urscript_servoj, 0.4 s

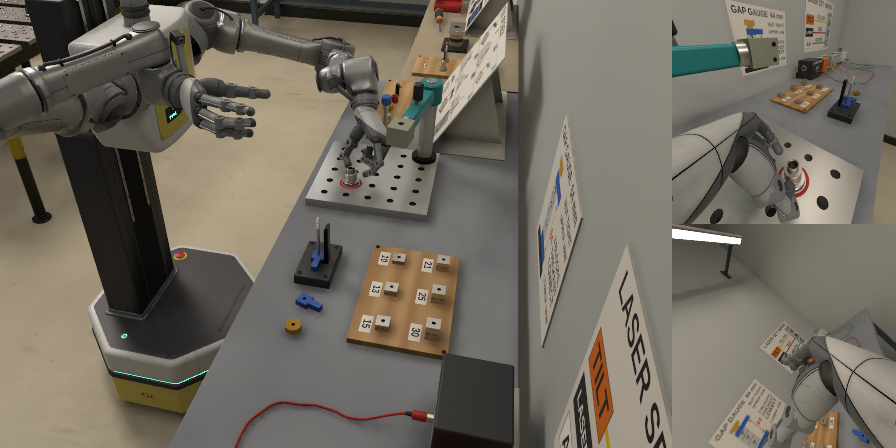R joints -29 107 62 144 -145 90 -8, 493 -406 1188, 99 13 -3, 13 -99 8, 104, tips 9 -10 133, 25 112 135, 7 113 135, -11 113 131. L joints 67 32 -56 108 65 -58 61, 609 -119 900, -28 -44 -85, -83 56 -1, 26, tips 15 -21 122, 17 -80 123, 6 -47 80, -11 -43 71. Torso joints 576. Base. Camera 839 -1267 1621, -19 78 -60, 97 24 0
servoj([-0.5014, 1.8664, 1.0770, 2.5166, -2.5294, 1.5708, -0.1471]) # right
rq_move(0) # right
set_thumb([0.009, -0.010, 0.133]) # right
set_index([0.025, 0.112, 0.135]) # right
set_middle([0.007, 0.113, 0.135]) # right
set_ring([-0.011, 0.113, 0.131]) # right
servoj([1.1728, 0.5665, -0.9762, 1.8783, 1.1297, -1.0186, 1.0645]) # left
rq_move(191) # left
set_thumb([0.015, -0.021, 0.122]) # left
set_index([0.017, -0.080, 0.123]) # left
set_middle([0.006, -0.047, 0.080]) # left
set_ring([-0.011, -0.043, 0.071]) # left
set_torso([0.576])
set_base([0.000, 0.000, 0.0000])

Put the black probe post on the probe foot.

servoj([-0.5011, 1.8671, 1.0775, 2.5169, -2.5287, 1.5716, -0.1470]) # right
servoj([1.2049, 0.6788, -0.8977, 1.9347, 1.1807, -1.0874, 1.1364]) # left
rq_move(190) # left
set_thumb([0.014, -0.022, 0.122]) # left
set_index([0.016, -0.080, 0.123]) # left
set_base([0.000, 0.000, 0.0002])
